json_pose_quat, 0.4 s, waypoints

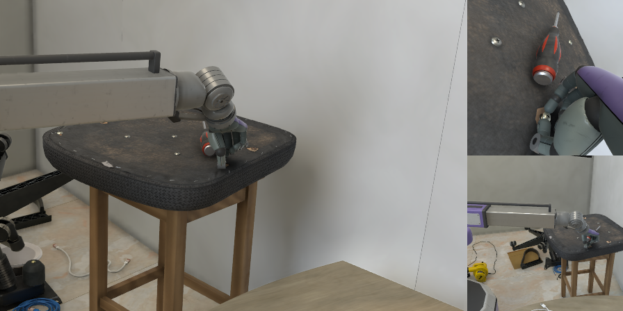R 558 730 198, 18 3 -98, -18 98 0, 0, tips 17 36 104, 19 60 104, 7 36 86, -8 32 78, -18 32 70. Camera 964 -712 783, -24 90 -35, 96 28 7
{"arm": {"position": [0.558, 0.730, 0.198], "rotation": [0.091, -0.088, 0.992, 0.008], "gripper": 0.000, "thumb": [0.017, 0.036, 0.104], "index": [0.019, 0.060, 0.104], "middle": [0.007, 0.036, 0.086], "ring": [-0.008, 0.032, 0.078], "little": [-0.018, 0.032, 0.070]}}

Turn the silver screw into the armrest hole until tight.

{"arm": {"position": [0.558, 0.729, 0.198], "rotation": [0.061, 0.077, 0.995, -0.002], "thumb": [0.018, 0.042, 0.100], "index": [0.020, 0.053, 0.100], "middle": [0.007, 0.034, 0.082], "ring": [-0.008, 0.031, 0.074], "little": [-0.017, 0.031, 0.066]}}
